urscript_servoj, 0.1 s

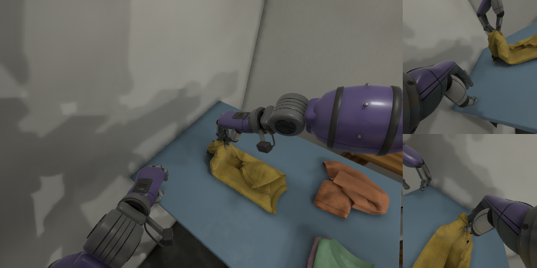R joints 109 39 -109 102 71 -23 14, 510 -8 122, 9 15 -99, 50 85 17, 0, tips 16 39 124, 21 52 126, 4 45 125, -13 47 122. L joints -4 19 -18 140 -21 -59 34, 366 155 64, 34 2 -94, -94 -5 -34, 27, tips 15 -26 125, 21 -68 125, 4 -68 126, -12 -68 122. Torso joints 460. Base. Head 8 48. Camera 151 11 545, 66 9 -74, 14 -99 0
servoj([1.8956, 0.6731, -1.9008, 1.7812, 1.2427, -0.4090, 0.2441]) # right
rq_move(255) # right
set_thumb([0.016, 0.039, 0.124]) # right
set_index([0.021, 0.052, 0.126]) # right
set_middle([0.004, 0.045, 0.125]) # right
set_ring([-0.013, 0.047, 0.122]) # right
servoj([-0.0656, 0.3397, -0.3084, 2.4410, -0.3620, -1.0301, 0.5967]) # left
rq_move(183) # left
set_thumb([0.015, -0.026, 0.125]) # left
set_index([0.021, -0.068, 0.125]) # left
set_middle([0.004, -0.068, 0.126]) # left
set_ring([-0.012, -0.068, 0.122]) # left
set_torso([0.460])
set_base([0.000, 0.000, 0.0000])
set_head([0.1388, 0.8361])

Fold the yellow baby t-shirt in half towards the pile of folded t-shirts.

servoj([1.9030, 0.7712, -1.9044, 1.8658, 1.2216, -0.3760, 0.2370]) # right
rq_move(254) # right
set_thumb([0.022, 0.082, 0.098]) # right
set_index([0.019, 0.025, 0.111]) # right
set_middle([0.006, 0.034, 0.118]) # right
servoj([-0.0642, 0.3392, -0.3089, 2.4436, -0.3629, -1.0333, 0.5953]) # left
set_thumb([0.015, -0.025, 0.125]) # left
set_ring([-0.013, -0.068, 0.122]) # left
set_base([0.000, 0.000, -0.0001])
